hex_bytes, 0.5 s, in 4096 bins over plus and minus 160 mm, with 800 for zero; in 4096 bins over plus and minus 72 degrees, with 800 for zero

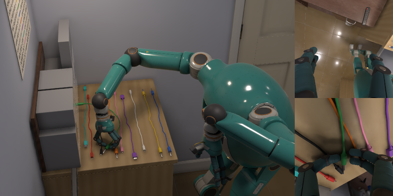R -194 1304 1433, 12 97 -23, 92 -19 -35, 19, tips 0 -17 127, 12 20 130, -12 20 130. L 203 1043 1037, 0 100 0, -42 0 91, 126, tips 0 75 145, 12 -74 147, -12 -74 147. Base. Camera 1305, -1 58 81, 100 1 0

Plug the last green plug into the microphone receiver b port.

7F87FA7EB8B77FB7DBC498007D681B8008008008007F27FF800800800800800800000800800800800800800800800800800800800
